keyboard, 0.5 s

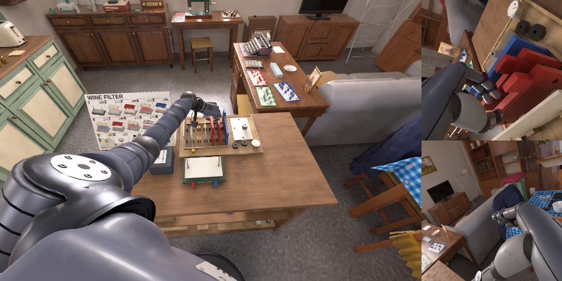R 575 218 -39, -17 48 86, 93 -22 30, 96, tips 15 -12 123, 21 106 124, 4 106 125, -13 107 122, -28 104 102. L 5 642 673, -3 91 42, -100 0 -7, 15, tips 15 -32 124, 24 -62 125, 6 -61 125, -10 -40 66, -22 -39 59. Base. Head 35 51. Camera 783, 0 77 63, 100 0 0

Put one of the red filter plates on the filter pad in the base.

L> f25
